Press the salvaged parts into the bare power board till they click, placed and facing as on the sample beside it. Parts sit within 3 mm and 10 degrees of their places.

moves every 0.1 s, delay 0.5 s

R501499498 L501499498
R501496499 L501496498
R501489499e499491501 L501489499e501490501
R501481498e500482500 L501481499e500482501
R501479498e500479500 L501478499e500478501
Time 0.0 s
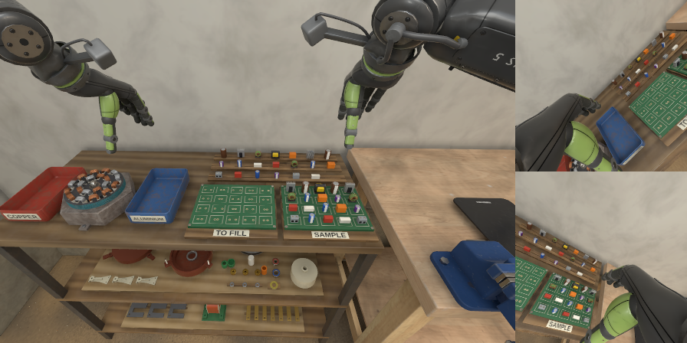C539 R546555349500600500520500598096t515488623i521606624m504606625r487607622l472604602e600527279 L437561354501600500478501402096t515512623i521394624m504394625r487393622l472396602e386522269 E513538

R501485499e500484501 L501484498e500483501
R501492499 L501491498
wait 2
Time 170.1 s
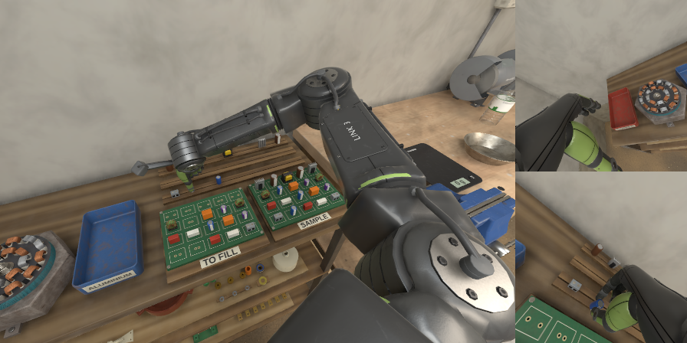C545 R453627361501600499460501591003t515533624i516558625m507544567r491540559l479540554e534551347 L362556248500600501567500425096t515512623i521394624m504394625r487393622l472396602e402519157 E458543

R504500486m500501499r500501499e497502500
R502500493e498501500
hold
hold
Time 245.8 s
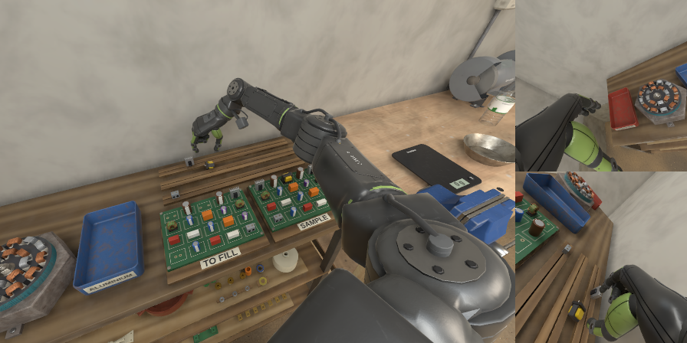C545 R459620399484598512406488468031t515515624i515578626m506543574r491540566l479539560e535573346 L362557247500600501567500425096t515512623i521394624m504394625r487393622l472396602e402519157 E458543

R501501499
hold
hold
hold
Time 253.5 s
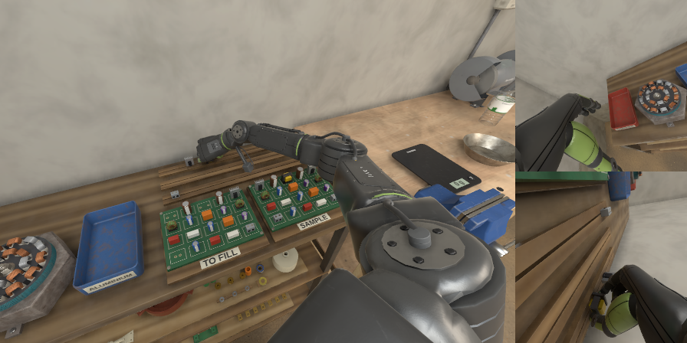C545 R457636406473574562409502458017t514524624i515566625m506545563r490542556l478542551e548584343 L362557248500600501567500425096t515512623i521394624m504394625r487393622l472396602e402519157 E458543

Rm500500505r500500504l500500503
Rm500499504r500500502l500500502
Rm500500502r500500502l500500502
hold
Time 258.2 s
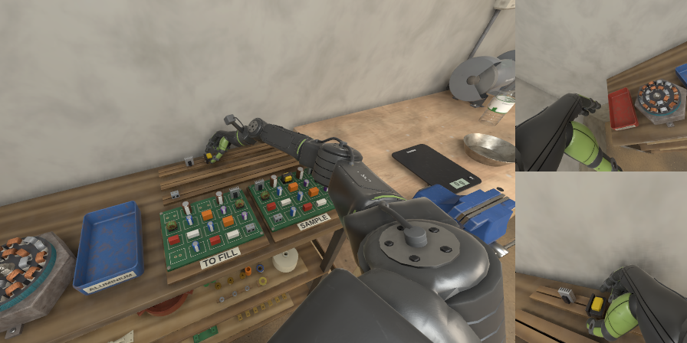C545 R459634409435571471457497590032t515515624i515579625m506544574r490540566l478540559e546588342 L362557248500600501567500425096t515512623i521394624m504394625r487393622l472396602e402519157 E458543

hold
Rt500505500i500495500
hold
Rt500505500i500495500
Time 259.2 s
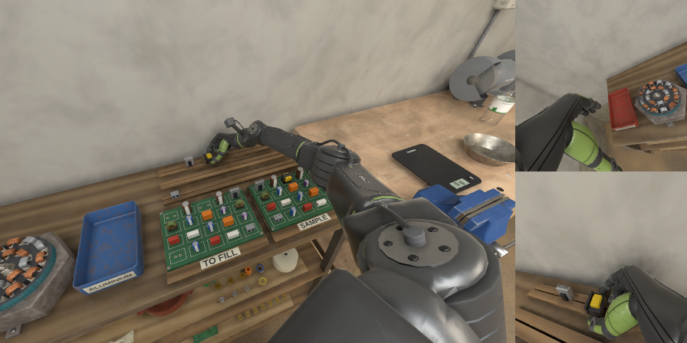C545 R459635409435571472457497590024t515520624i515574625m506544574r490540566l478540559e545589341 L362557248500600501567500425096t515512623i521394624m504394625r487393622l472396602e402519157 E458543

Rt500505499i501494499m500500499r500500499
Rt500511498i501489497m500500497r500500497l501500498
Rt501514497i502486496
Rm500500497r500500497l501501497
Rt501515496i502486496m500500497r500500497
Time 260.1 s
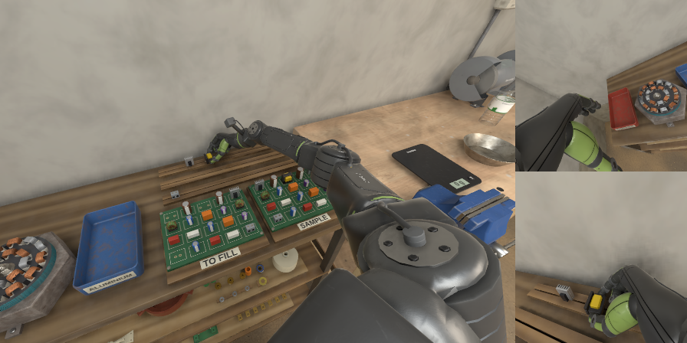C545 R459635409435571472457497590017t515523624i515567625m506544571r490540563l479540557e545589341 L362557248500600501567500425096t515512623i521394624m504394625r487393622l472396602e402519157 E458543

Rm500500497r500501497l500501498
hold
R500498499
R500495499t502515497m500501498r500501499l500501498
R500491499501499500500
R502485498501498499500
R502482496501497498500r500501499
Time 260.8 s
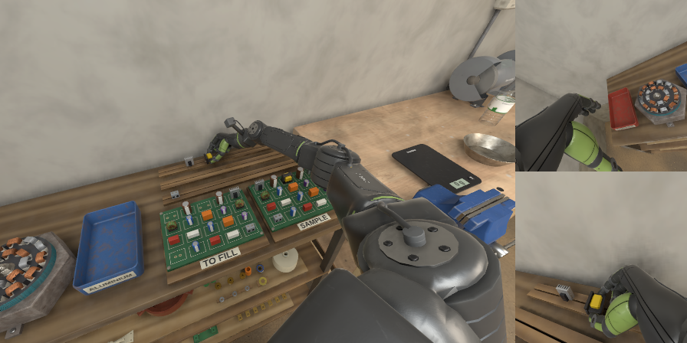C545 R459635409435571472457497590017t515524624i515567625m506544565r490540558l478541553e545589341 L362557248500600501567500425096t515512623i521394624m504394625r487393622l472396602e402519157 E458543

R503483493502495496500
R503488491504492493500
R503492488506489490500
R504495485507487488500
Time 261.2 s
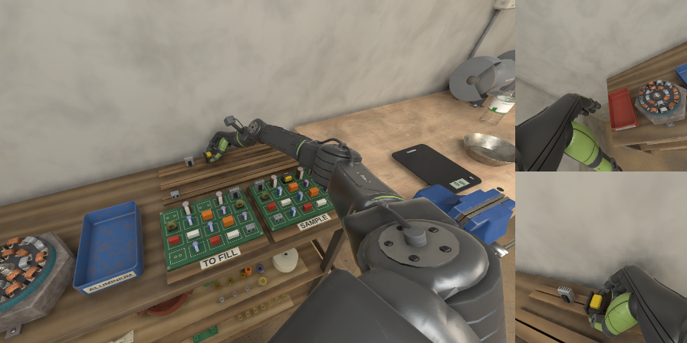C545 R459633409436571471456496590017t515524624i515567625m506545563r490542557l478542551e546588341 L362557248500600501567500425096t515512623i521394624m504394625r487393622l472396602e402519157 E458543

R504497483509484486500
R504497482512481485500
R503497483515479485500
R503497485517478485500e498487504
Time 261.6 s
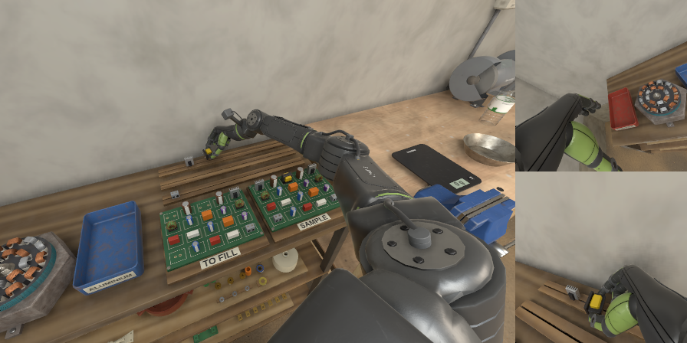C545 R460628405445577469448496585017t516524624i515567625m506545563r490542556l478542551e549584343 L362557248500600501567500425096t515512623i521394624m504394625r487393622l472396602e402519157 E458543

R501497487518477486500
R500497489519478487500
R499498491520478490500
R499498494521478491500
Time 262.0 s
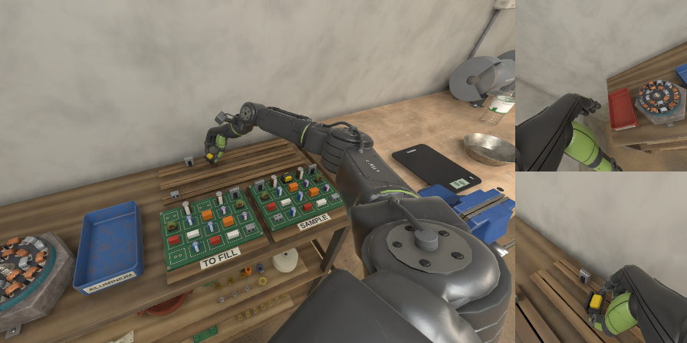C545 R462628399470591472428497569017t516524624i515567625m506545563r490542556l478542551e550579344 L362557248500600501567500425096t515512623i521394624m504394625r487393622l472396602e402519157 E458543

R498499498521478493500
R497499501522478495500
R497500504522478497500
R497500506522478499500
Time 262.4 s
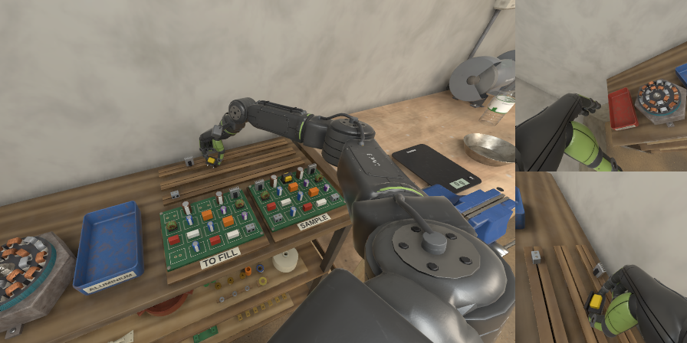C545 R464628394495600494409498540017t516524624i515567625m506545563r490542556l478542551e550575345 L362557248500600501567500425096t515512623i521394624m504394625r487393622l472396602e402519157 E458543

R496501509522478501500
R496501511521480502500
R496500512518483503500
R496501512515485504500
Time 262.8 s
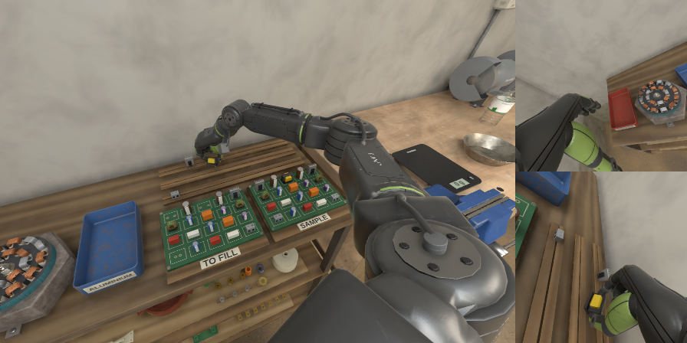C545 R463628395501596527400499508017t516524624i515567625m506545563r490542556l478542551e551574345 L362557248500600501567500425096t515512623i521394624m504394625r487393622l472396602e402519157 E458543

R496504510512487504500
R498506509509490503500
R499506506507494502500
R499506503504496502500
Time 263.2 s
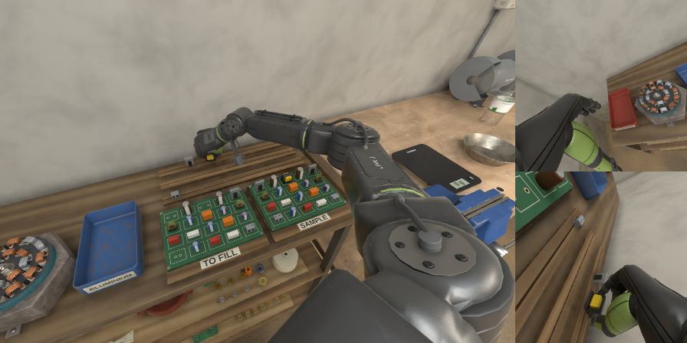C545 R460628401487583554403500477017t516524624i515567625m506545563r490542556l478542551e552577345 L362557248500600501567500425096t515512623i521394624m504394625r487393622l472396602e402519157 E458543

R500503501502498501500
hold
hold
hold
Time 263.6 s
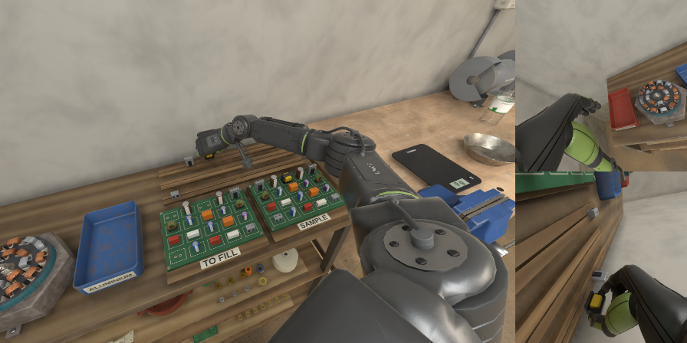C545 R458630406473573563408500461017t516524624i515567625m506545563r490542556l478542551e552581343 L362557248500600501567500425096t515512623i521394624m504394625r487393622l472396602e402519157 E458543

R500499498501501500500
R500500497501502499500e501493502
R500501497e499495502
R501501499
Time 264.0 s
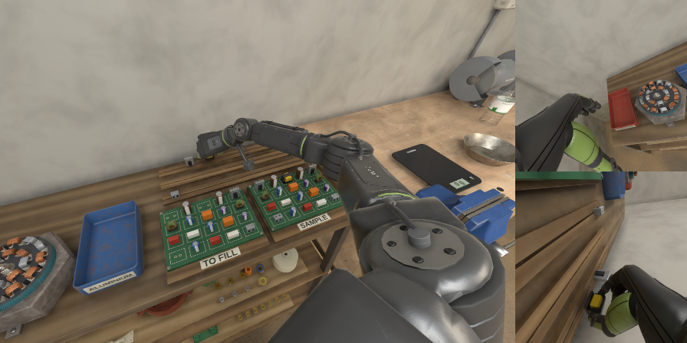C545 R457631407471571564409500459017t516524624i515567625m506545563r490542556l478542551e551584343 L362557248500600501567500425096t515512623i521394624m504394625r487393622l472396602e402519157 E458543

R501503499
R501503499
R501502499
hold
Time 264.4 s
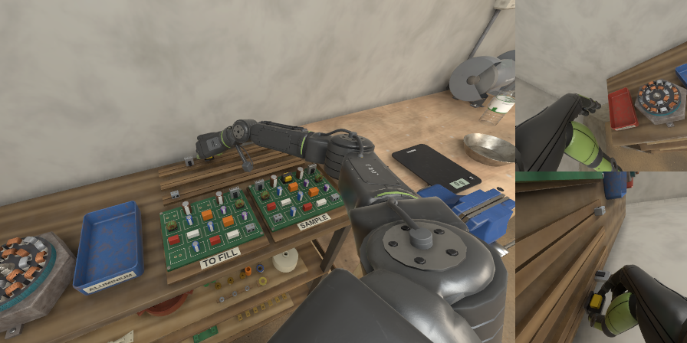C545 R457631406472570565408501460017t516524624i515567625m506545563r490542556l478542551e551582343 L362557248500600501567500425096t515512623i521394624m504394625r487393622l472396602e402519157 E458543

hold
R500497499
R500494500
R501494501501500501500
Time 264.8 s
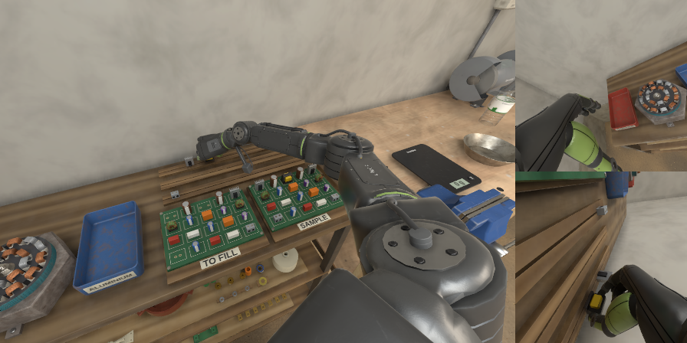C545 R457633406472571565408501460017t516524624i515567625m506545563r490542556l478542551e551583343 L362557248500600501567500425096t515512623i521394624m504394625r487393622l472396602e402519157 E458543

R501497501
R501500500501500501500
R500501499
R500502499
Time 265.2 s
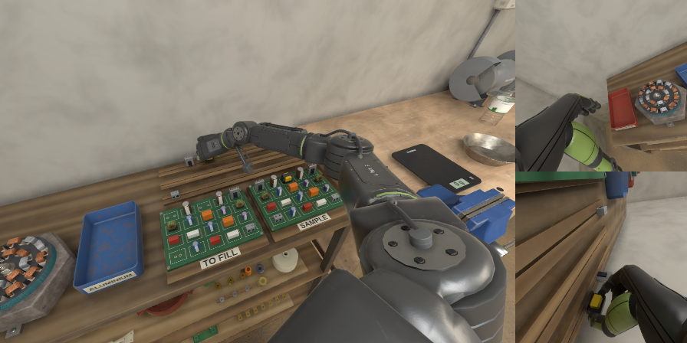C545 R457633406473571565408501460017t516524624i515567625m506545563r490542556l478542551e551583343 L362557248500600501567500425096t515512623i521394624m504394625r487393622l472396602e402519157 E458543

R500503499
hold
hold
hold
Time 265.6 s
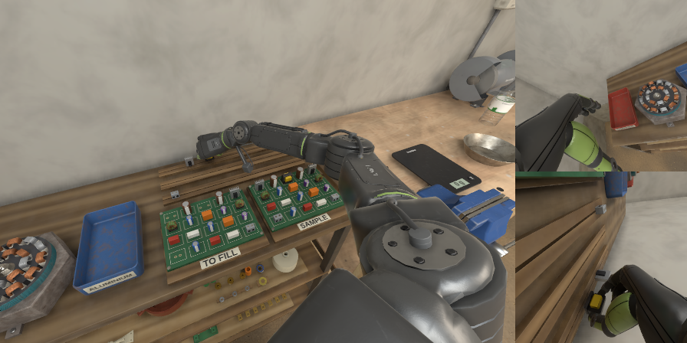C545 R457632407472570566408500460017t516524624i515567625m506545563r490542556l478542551e551583343 L362557248500600501567500425096t515512623i521394624m504394625r487393622l472396602e402519157 E458543

hold
R501500500
R501501500
R501501499
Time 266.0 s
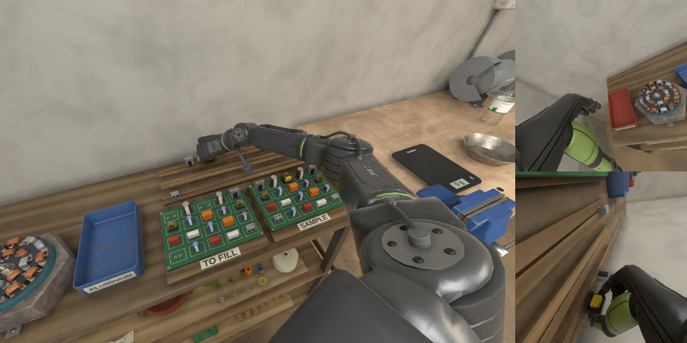C545 R457633407472570566408500460017t516524624i515567625m506545563r490542556l478542551e551584343 L362557248500600501567500425096t515512623i521394624m504394625r487393622l472396602e402519157 E458543

hold
hold
Rt500512498i501490498r500501500
Rt500504499i500497499r500501500
Rt500499500i500501500r500499500
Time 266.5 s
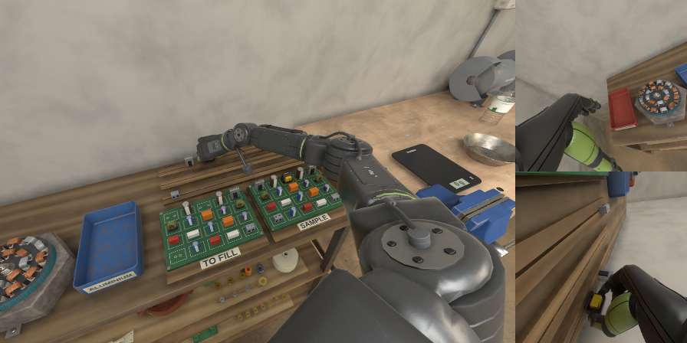C545 R457634407472569566408501460017t516524624i515567625m506545563r490542556l478542551e551584343 L362557248500600501567500425096t515512623i521394624m504394625r487393622l472396602e402519157 E458543

Rt500497500i500503500r500499500
Rt500495500i500504500
Rt499493500i500508500m500499505r500499504l500498503
Rt499495500i500506500m500499506
Rt500498500m500500506r500499507l501498506
Rm500500506l501499503
Rm500500505r500500504
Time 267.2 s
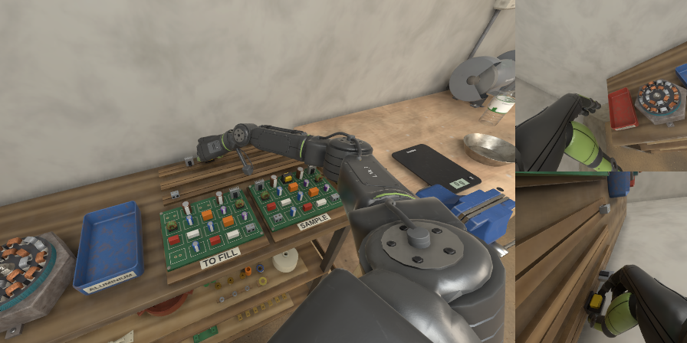C545 R457634407472569566408500460020t516522624i515570625m506545563r490542556l478542551e551584343 L362557248500600501567500425096t515512623i521394624m504394625r487393622l472396602e402519157 E458543

Rm500499504l500500502
Rm500500502r500500502
hold
R501495499l500500502
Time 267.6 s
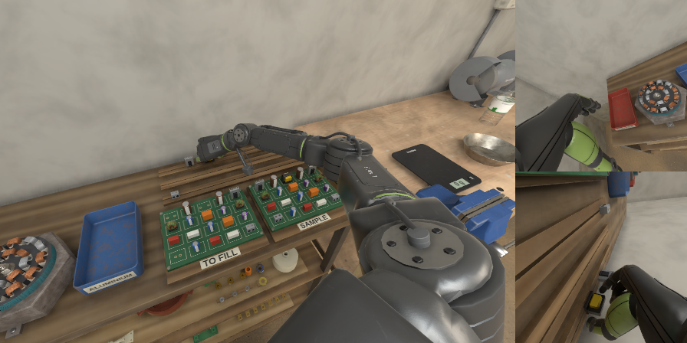C545 R457634407472569566408500460029t515516624i515577625m506544568r490541560l478540554e551584343 L362557248500600501567500425096t515512623i521394624m504394625r487393622l472396602e402519157 E458543

R501490499
R501483498500502500500r500500501
R502479495498504499500
R503481491496507499500
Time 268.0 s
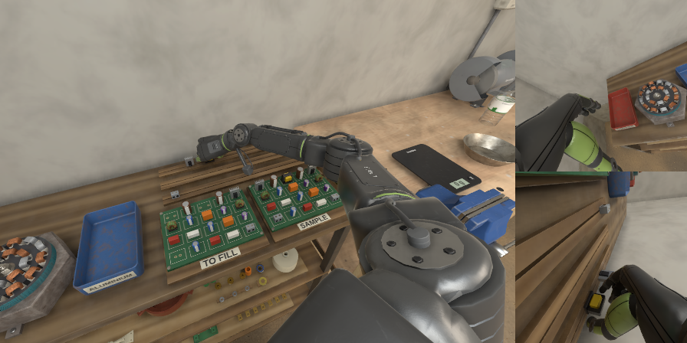C545 R457634407472569566408500460028t515517624i515577625m506543574r490541565l478539558e551584343 L362557248500600501567500425096t515512623i521394624m504394625r487393622l472396602e402519157 E458543

R504486488495511498500
R505492484492515498500
R506496482490519498500
R506498483488523499500
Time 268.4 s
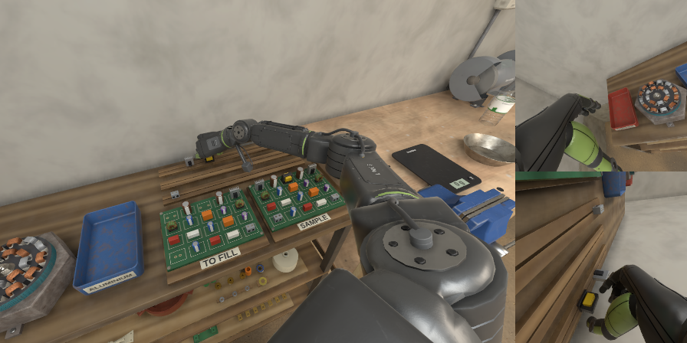C545 R458629406473570566407500462029t515517624i515577625m506544574r490540566l478539559e552582343 L362557248500600501567500425096t515512623i521394624m504394625r487393622l472396602e402519157 E458543

R505497486487527500500
R504498489486528502500e491499502
R503498492486528503500
R502498497486527504500
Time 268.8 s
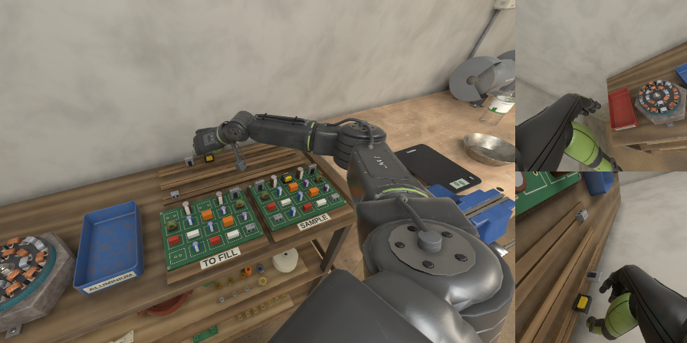C545 R460625400487577563402501479029t515517624i515577625m506544574r490541566l478539559e555576344 L362557248500600501567500425096t515512623i521394624m504394625r487393622l472396602e402519157 E458543

R501499501487527505500
R499499505488527506500
R498499509488527507500
R496499514489527509500
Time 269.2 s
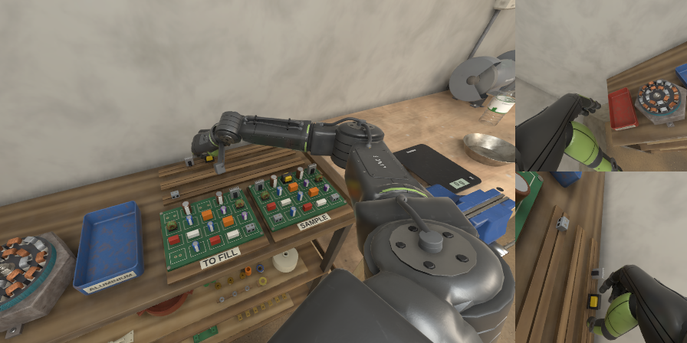C545 R463625395508588547402500517029t515517624i515577625m506544574r490541566l478539559e554576345 L362557248500600501567500425096t515512623i521394624m504394625r487393622l472396602e402519157 E458543

R495499517490527509500
R494499518492524509500
R494499518494521509500
R495501517496517507500
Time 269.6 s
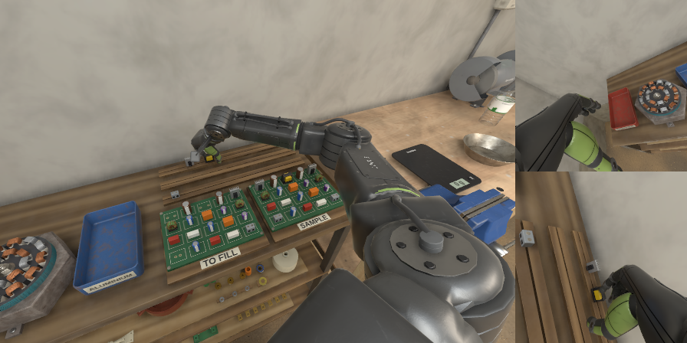C545 R463625395516596524416500555029t515517624i515577625m506544574r490541566l478539559e548577345 L362557248500600501567500425096t515512623i521394624m504394625r487393622l472396602e402519157 E458543

R497504514497513506500
R498506510499509504500
R499506506500506502500
R499503502
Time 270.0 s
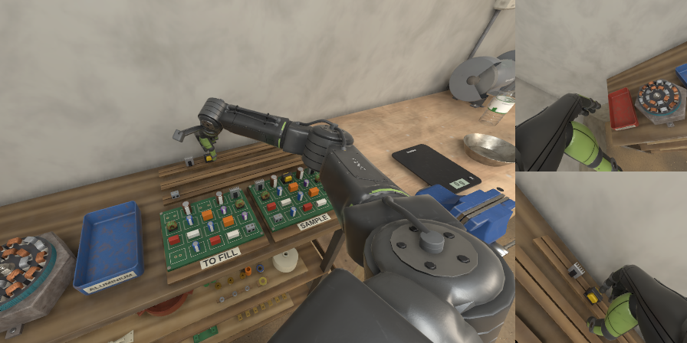C545 R460626402508600505442501582029t515517624i515577625m506544574r490541566l478539559e540578345 L362557248500600501567500425096t515512623i521394624m504394625r487393622l472396602e402519157 E458543

hold
hold
R502504500500501501500t500505500i500495500
R501509501e497500500
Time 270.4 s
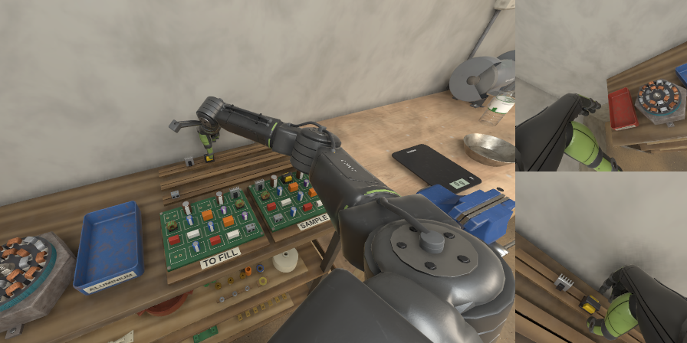C545 R458628407501600500458501591029t515517624i515577625m506544574r490541566l478539559e533579344 L362557247500600501567500425096t515512623i521394624m504394625r487393622l472396602e402519157 E458543

R501511500t499505500i500495500
R501509500t499504500i500495500
R501507500t500504500i500495500
Rt500504500i500495500
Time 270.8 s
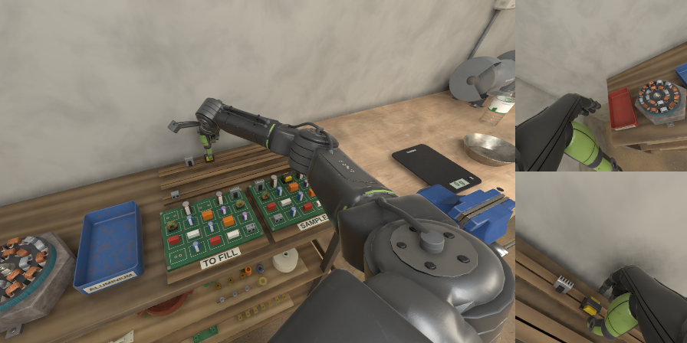C545 R457628408501600500459501591028t515517624i515577625m506544574r490541566l478539559e532580344 L362557247500600501567500425096t515512623i521394624m504394625r487393622l472396602e402519157 E458543

R501500499t500504500i500495500
R501499499500501500500t500504500i500495500
R501499499t500505500i500495500
Rt500505500i500495500
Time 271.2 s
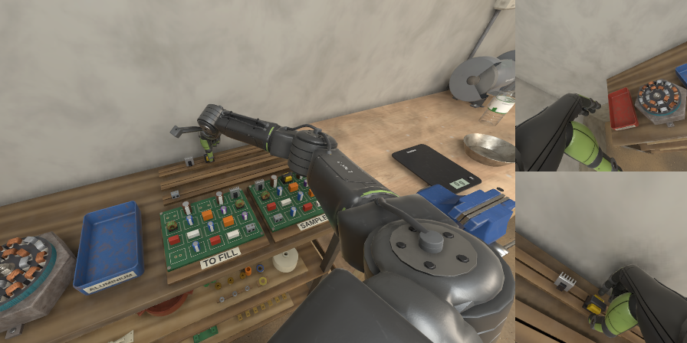C545 R458633408500600499460501592019t515523624i515570625m506544574r490541566l478539559e532580344 L362557247500600501567500425096t515512623i521394624m504394625r487393622l472396602e402519157 E458543

R501495499t501505499i501495499r500500499
R501490499t501510497i502490497m500500497r500500497l501500498
R501485495t501514496i502486495
R502483488t501514496m500500497r500500497l501500497
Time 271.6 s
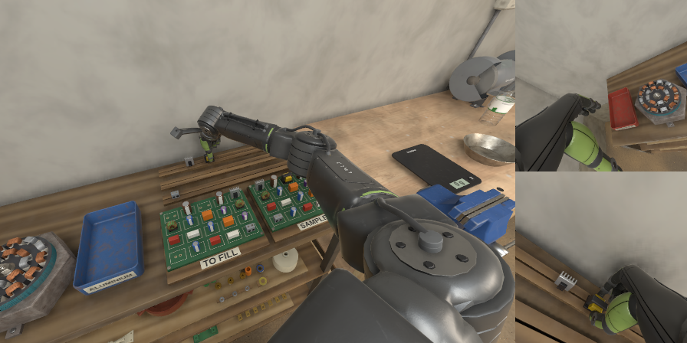C545 R457634408500600499461501592012t515527625i515565626m506544574r490541566l478539559e532581344 L362557247500600501567500425096t515512623i521394624m504394625r487393622l472396602e402519157 E458543

R504487477t501516495i502485495m500500497r499500497
R504493467500499500500t501516496m500500497l500500498
R505498457m500500497r500500497l500500498
R506499450
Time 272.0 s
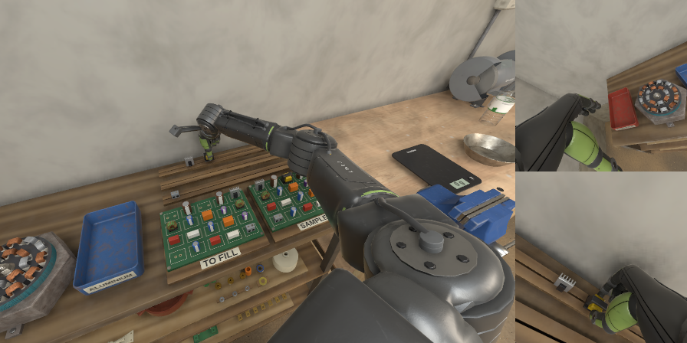C545 R457631408500600499461501592010t515528625i516563626m506544572r491541564l479539558e532580344 L362557247500600501567500425096t515512623i521394624m504394625r487393622l472396602e402519157 E458543

R506499447m500500497r500501497l501501498
R506499446e516502498
R506500446500499500500m500500497r500501497l500501498e513500499
R506500447e509503498
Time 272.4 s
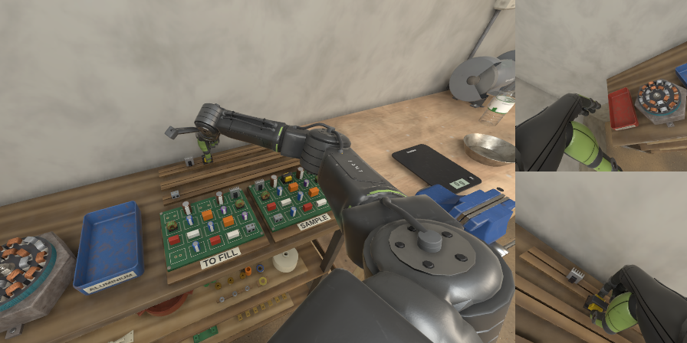C545 R459628397500600500460500592010t515528624i515563625m507544569r490540561l479540556e539580344 L362557247500600501567500425096t515512623i521394624m504394625r487393622l472396602e402519157 E458543

R505501453499499500500m500501498r500501498l500501498
R504500462
R503502473
R502501483
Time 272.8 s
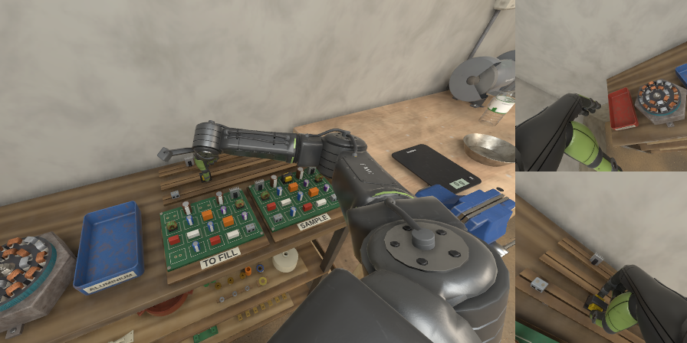C545 R461628374500600500460500592010t515528625i515563625m507544566r490541558l479541553e548582344 L362557248500600501567500425096t515512623i521394624m504394625r487393622l472396602e402519157 E458543

R501500492
hold
hold
hold
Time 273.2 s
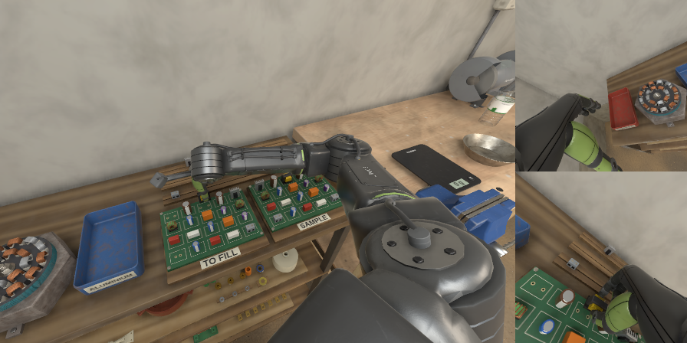C545 R464629356500600500459500591010t515528625i515563625m507545564r490542556l479542551e550584343 L362558248500600501567500425096t515512623i521394624m504394625r487393622l472396602e402519157 E458543

hold
R501501499500500499500
R501504499500501499500
R500505499
R501504500
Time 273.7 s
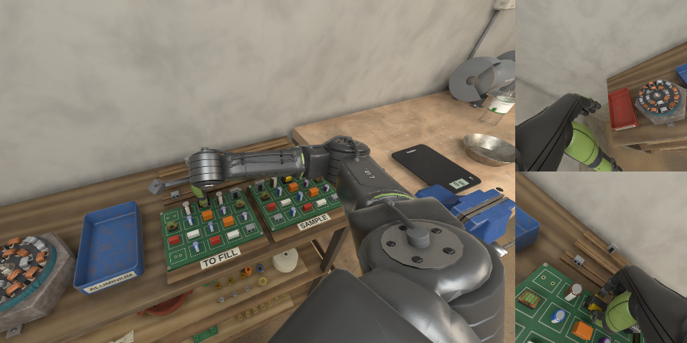C545 R464629353500600500459500591010t515528625i515563625m507545563r490542556l479542551e550585343 L362558248500600501567500425096t515512623i521394624m504394625r487393622l472396602e402519157 E458543

R501502500
hold
hold
hold
R501500500499501500500t503526490i504476490r499501501l500500501
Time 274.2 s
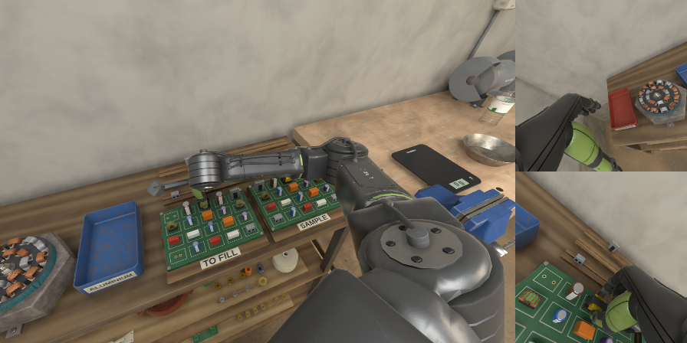C545 R464631352501600500460501592010t515528625i515563625m507545563r490542556l479542551e549586342 L362558248500600501567500425096t515512623i521394624m504394625r487393622l472396602e402519157 E458543

R502501500498501501500t505539482i507463481m500500501
R501503500t506543478i509460477m499500500r500501500
R501504499l500500499
R501506499i509459476m500500499
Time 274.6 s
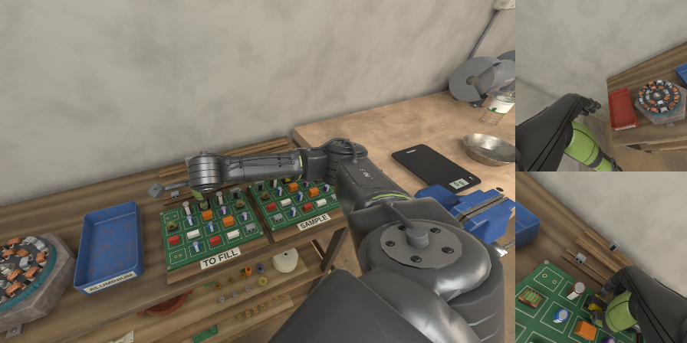C545 R463631352501600500460501592010t515529625i515563625m507545563r490542556l479542551e549586342 L362558248500600501567500425096t515512623i521394624m504394625r487393622l472396602e402519157 E458543

R501508499
R501510500
R501513500
R501515500
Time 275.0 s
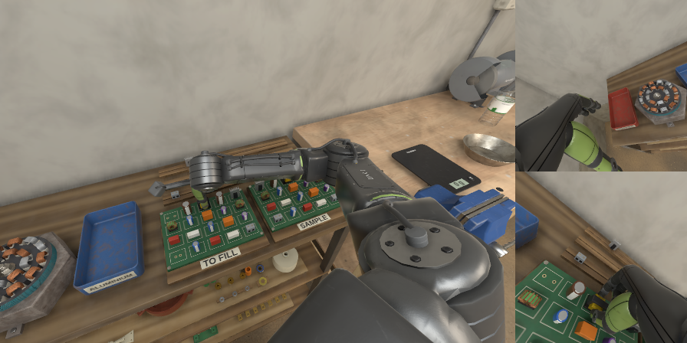C545 R463632353500600498461502592009t515530624i515563625m506545564r490543557l478542552e550586342 L362558248500600501567500425096t515512623i521394624m504394625r487393622l472396602e402519157 E458543

R502517500
R502517500
R502516500
R502508500
